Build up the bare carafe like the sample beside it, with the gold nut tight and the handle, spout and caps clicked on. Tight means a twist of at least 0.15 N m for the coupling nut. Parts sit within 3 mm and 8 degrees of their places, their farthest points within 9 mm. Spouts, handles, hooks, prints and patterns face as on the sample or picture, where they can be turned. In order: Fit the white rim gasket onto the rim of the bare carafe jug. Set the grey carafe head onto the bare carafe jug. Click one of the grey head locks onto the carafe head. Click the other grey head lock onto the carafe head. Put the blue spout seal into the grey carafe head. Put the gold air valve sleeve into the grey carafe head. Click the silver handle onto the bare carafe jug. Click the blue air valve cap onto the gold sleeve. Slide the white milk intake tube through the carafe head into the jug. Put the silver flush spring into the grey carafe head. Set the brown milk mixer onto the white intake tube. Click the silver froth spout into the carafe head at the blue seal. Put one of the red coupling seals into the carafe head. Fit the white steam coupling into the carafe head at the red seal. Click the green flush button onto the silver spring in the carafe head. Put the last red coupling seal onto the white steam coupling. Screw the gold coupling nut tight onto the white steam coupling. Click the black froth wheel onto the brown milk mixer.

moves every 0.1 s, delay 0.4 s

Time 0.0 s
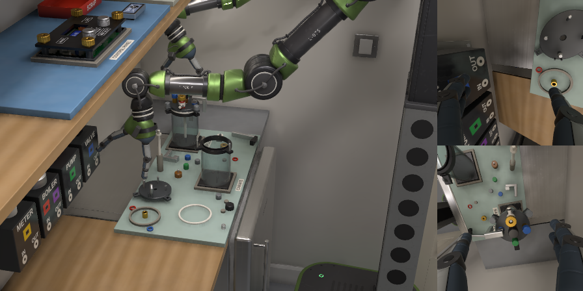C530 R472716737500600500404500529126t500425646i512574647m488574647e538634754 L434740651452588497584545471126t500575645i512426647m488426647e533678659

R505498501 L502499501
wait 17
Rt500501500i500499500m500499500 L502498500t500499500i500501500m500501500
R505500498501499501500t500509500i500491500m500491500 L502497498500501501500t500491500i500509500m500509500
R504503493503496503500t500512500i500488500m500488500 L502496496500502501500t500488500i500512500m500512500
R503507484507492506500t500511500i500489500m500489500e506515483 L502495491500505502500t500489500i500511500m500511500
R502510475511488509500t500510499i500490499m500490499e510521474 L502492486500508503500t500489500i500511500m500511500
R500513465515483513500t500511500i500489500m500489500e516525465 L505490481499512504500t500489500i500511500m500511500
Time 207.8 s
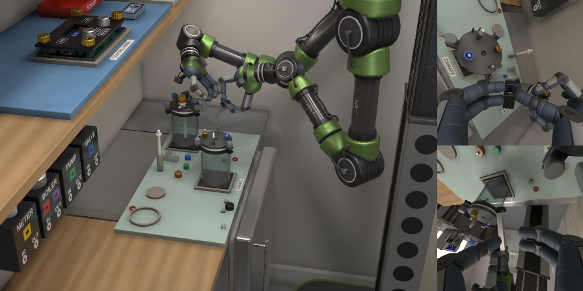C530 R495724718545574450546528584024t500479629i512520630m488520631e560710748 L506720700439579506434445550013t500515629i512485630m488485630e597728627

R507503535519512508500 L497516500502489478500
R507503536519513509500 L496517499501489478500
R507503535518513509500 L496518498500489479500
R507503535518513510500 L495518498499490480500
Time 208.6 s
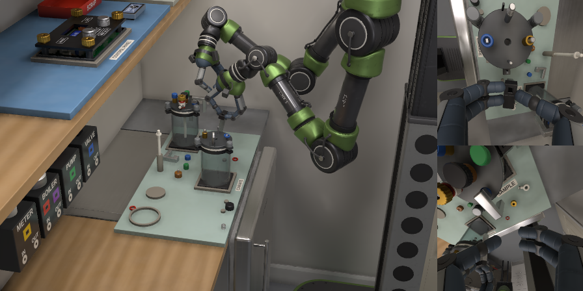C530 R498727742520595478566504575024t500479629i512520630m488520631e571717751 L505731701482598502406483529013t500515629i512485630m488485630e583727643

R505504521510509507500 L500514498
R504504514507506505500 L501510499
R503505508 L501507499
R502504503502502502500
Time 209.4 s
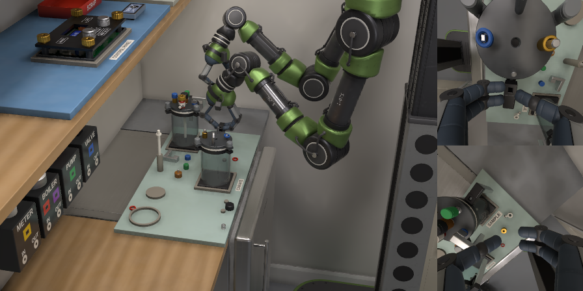C530 R501730759501600499580500560024t500479629i512520630m488520631e583722750 L504740700500600500402500521013t500515629i512485630m488485630e578726646

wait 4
L500500499
hold
hold
hold
L501500499
L501502499501500499500
L500504499
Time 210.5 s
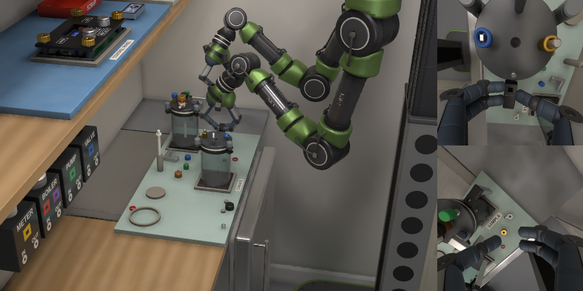C530 R500730759500600500581500559024t500479629i512520630m488520631e584723750 L504741700500600500402500521013t500515629i512485630m488485630e578726646

L500506499
L500507499
L500507499
L501507499
L501507499
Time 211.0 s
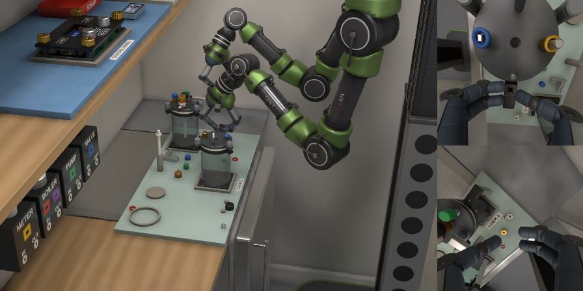C530 R500730759500600500581500559024t500479629i512520630m488520631e584723750 L503742700501600500402501521013t500515629i512485630m488485630e578726646

hold
L501503499
hold
hold
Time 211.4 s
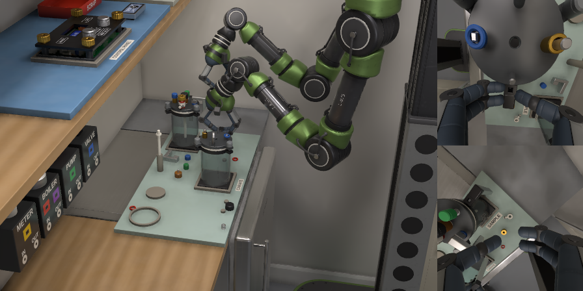C530 R501730759500600500581500559024t500479629i512520630m488520631e584723750 L503744700501600500402501521013t500515629i512485630m488485630e579727645

L501501499t500490495i500509496m500510495
L501503499t500483489i500514492m500515491
L501505499t500480485i500517490m500518489
L501507499
L501509499t500480486i500517491
L501511499t500481487
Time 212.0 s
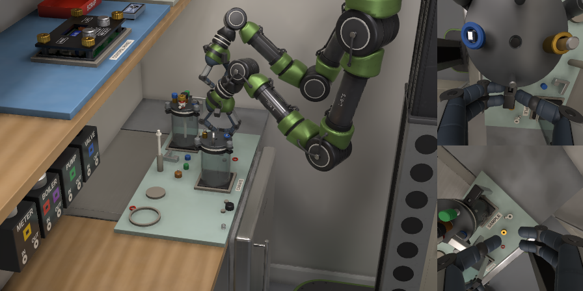C530 R501730759500600500581500559024t500479629i512520630m488520631e584723750 L503745700501600500402501521013t500515629i512485630m488485630e579727645

L500513499
L500515498
L500517498t500481486i500517492m500517492
L500518497
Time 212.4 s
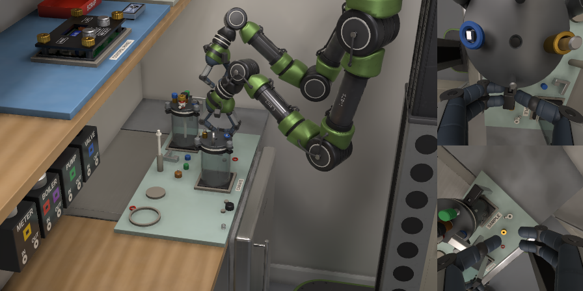C530 R501730759500600500581500559024t500479629i512520630m488520631e584723750 L503746700501600501402501521011t500514627i512485629m488485629e579727645

R499500499 L499500499500500500500
L500500497
L500500497500500500500
hold
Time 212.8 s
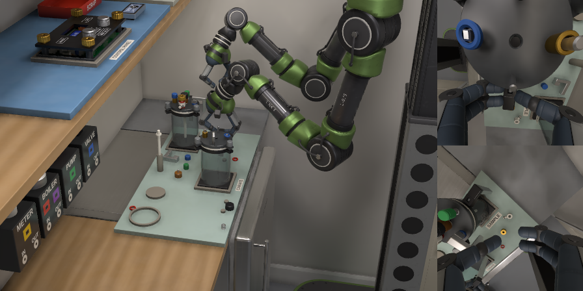C530 R501730759500600500581500559024t500479629i512520630m488520631e584722750 L503747700500600501402500521012t500514627i512485628m488485628e579727645

hold
hold
Lt500482488m500517492
L501501498t500491495i500509497m500508497
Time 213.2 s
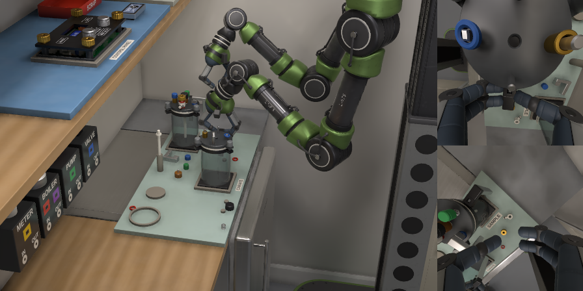C530 R500731759500600500581500559024t500479629i512520630m488520631e584723750 L503746700501600501402501521012t500513626i512484629m488484629e579727645

L501500498499500500500t500500499i500501500m500501500
Lt500501500i500499500m500499500
Lt500502499i500497500m500497500
hold
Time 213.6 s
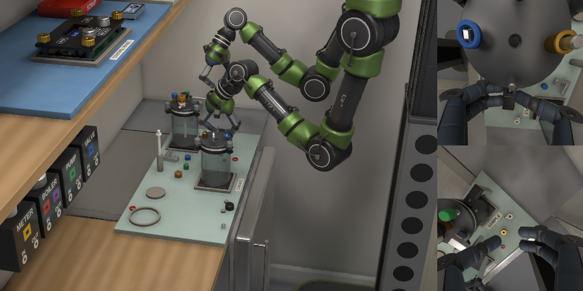C530 R501730759500600500581500559024t500479629i512520630m488520631e584723750 L503746700501600501402501521012t500514626i512485629m488485629e579727645

L501499499i500498500
L501493499t500501500
L500486500
L495483505
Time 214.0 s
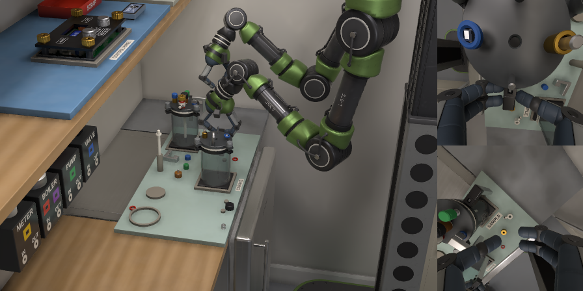C530 R500731759500600500581500559024t500479629i512520630m488520631e584723750 L503746700502600500402502521016t500516626i512483630m488483629e579727645

L487484511500501499500t500501501
L474491520499502498500t500502502i500499500m500499501
L462500526499504497500t500503503i500499501
L456517528499504497500m500498501
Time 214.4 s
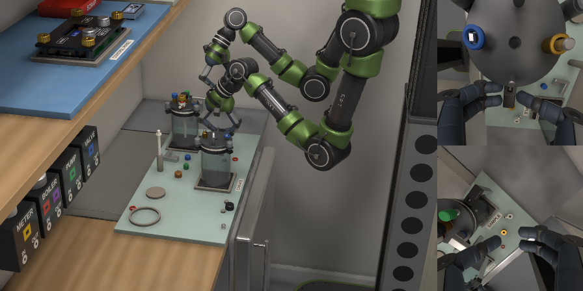C530 R501730759500600500581500559024t500479629i512520630m488520631e584723750 L503744700501600500402501521018t500517626i512482630m488482629e579727645

L455534526500504497500
L460549524500504498500
L465556521500504498500t500501500
L472555519500504499500
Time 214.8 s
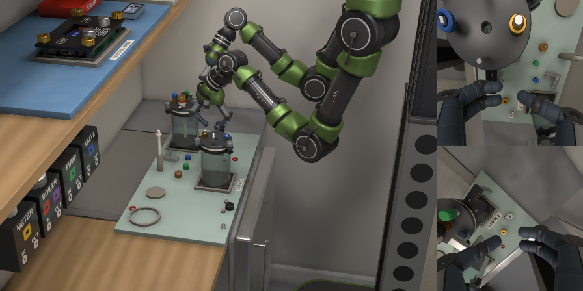C530 R501730759500600500581500559024t500479629i512520630m488520631e584723750 L494742706504600499403504523021t500519628i512481630m488481630e571724652

L478549517
L486538513
L493527507501501501500
L498517503
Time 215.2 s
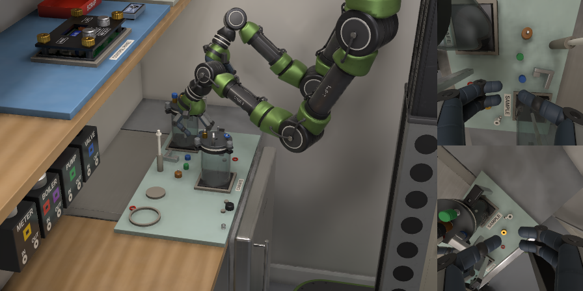C530 R500731759500600500581500559024t500479629i512520630m488520631e584723750 L481757714507600498404508528023t500520629i512480631m488480630e561719658

L500510500
hold
L501502499500500500500
hold
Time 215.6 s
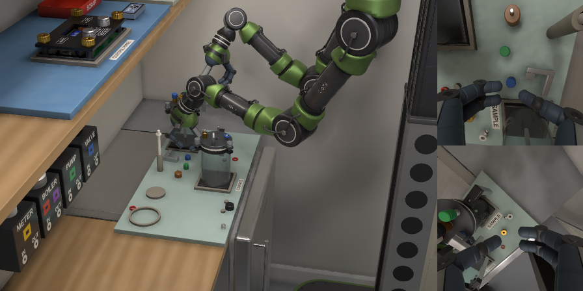C530 R500731759500600500581500559024t500479629i512520630m488520631e584723750 L476768718508600498405508530024t500521629i512480631m488480630e557716661

hold
hold
L500507499
L500514498
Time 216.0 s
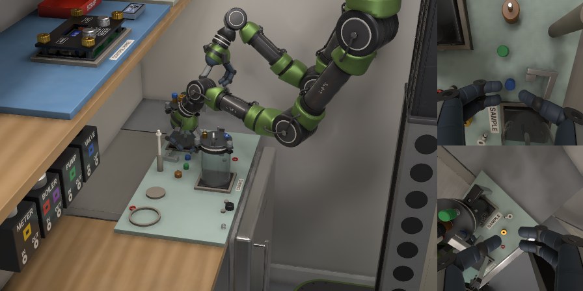C530 R501731759500600500581500559024t500479629i512520630m488520631e584723750 L476771718507600498405508530024t500521629i512480631m488480630e557716661

L500519498
L500519498
L501513499
hold
hold
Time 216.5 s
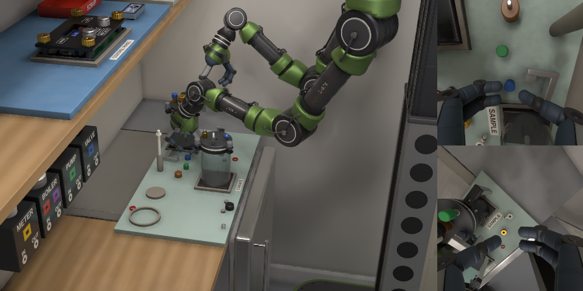C530 R501731759500600500581500559024t500479629i512520630m488520631e584723750 L476773718508600498405508530024t500521629i512480631m488480630e557716661

L501500499
hold
Lt500500501
Lt500496501i500505500m500505501
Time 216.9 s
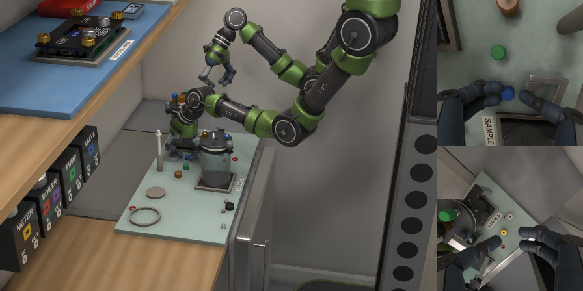C530 R500731759500600500581500559024t500479629i512520630m488520631e584723750 L476778718508600498405508530024t500521629i512480631m488480630e557716661

hold
Lt500495500i500505500m500505500
Lt500495500i500505500m500506500
Lt500495500i500505500m500506500
Lt500499500i500505500
Lt500499499i500501499m500501499
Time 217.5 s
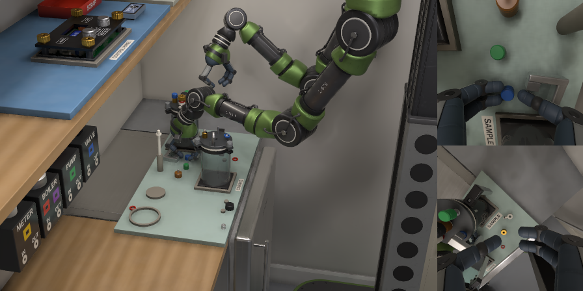C530 R501731759500600500581500559024t500479629i512520630m488520631e584723750 L475778718507600498405508530019t500519630i512483631m488483631e557716661

Lt500496497i500501498m500502497
Lt500495497i500502498
hold
L501495499m500503499
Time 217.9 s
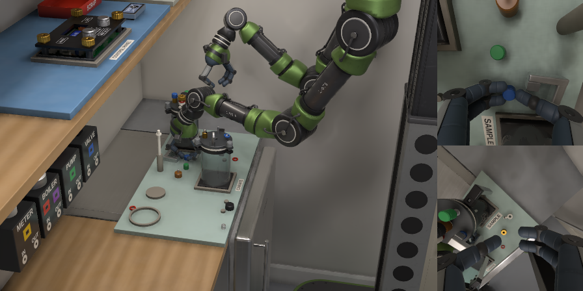C530 R501731759500600500581500559024t500479629i512520630m488520631e584723750 L475778718507600498405508530011t500516630i512487631m488487632e557716661

L501487499
L502475496
L505462492500498500500
L510453485500496500500
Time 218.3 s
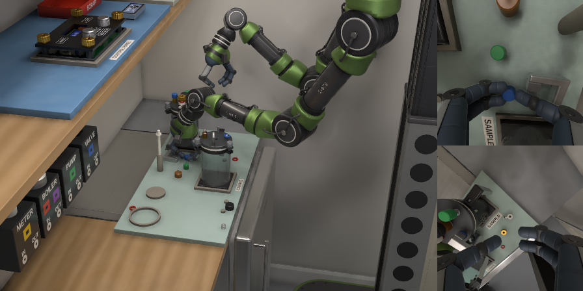C530 R500731759500600500581500559024t500479629i512520630m488520631e584723750 L476778718508600498405508530010t500515629i512487630m488487630e557716661

L515446479499493500500
L519443473499492500500
L521441470499491500500
L522441469500490499500
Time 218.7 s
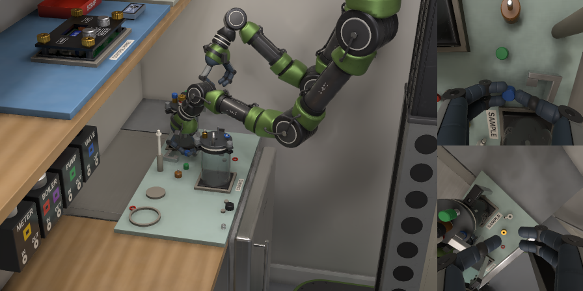C530 R500731759500600500581500559024t500479629i512520630m488520631e584723750 L476772717507600498405508530010t500515629i512487630m488487631e557717660

L522442467500490499500
L521445464500490499500
L519450460499490499500
L515457458499490499500
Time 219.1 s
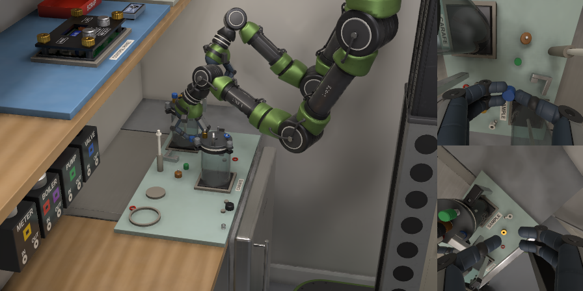C530 R501731759500600500581500559024t500479629i512520630m488520631e584723750 L481754710507600498403507522010t500515629i512487630m488487631e561720657

L511467458500490500500
L507477463500492500500
L504487470500494500500
L503496480
